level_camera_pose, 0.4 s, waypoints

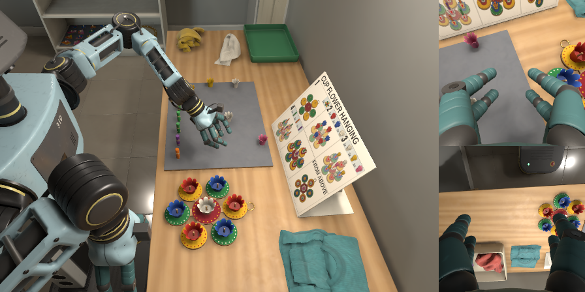R -143 519 182, 0 100 0, -2 0 100, 112, tips 19 -66 131, 19 66 131, -19 66 131, -19 -66 131. L 32 766 687, 61 77 -18, -27 -1 -96, 43, tips 19 30 131, 19 -29 131, -19 -29 131, -19 30 131. Base. Camera 881, 2 76 65, 100 -3 0
R464630295500600500498500600112t500500500i500500500m500500500r500500500 L508692422561577482473499404043t500500500i500500500m500500500r500500500 B500500500

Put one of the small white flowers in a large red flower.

L508698443561577481471500404044i500499500m500498500r500501500
